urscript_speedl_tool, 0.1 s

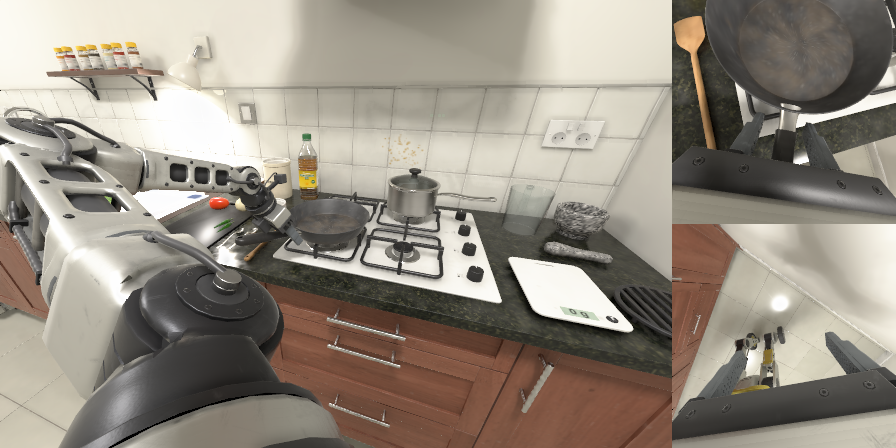R 450 139 -210, 0 100 0, 45 0 -89, 110. L -124 343 599, 36 85 38, 73 0 -69, 55. Camera 423, 0 46 89, 100 0 0

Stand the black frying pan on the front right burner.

speedl(in_tool([0.000, 0.000, 0.000, 0.00, 0.00, 0.00]), a=5) # right
rq_move(0) # right
speedl(in_tool([0.002, 0.001, 0.009, 0.00, 0.00, 0.00]), a=5) # left
rq_move(128) # left
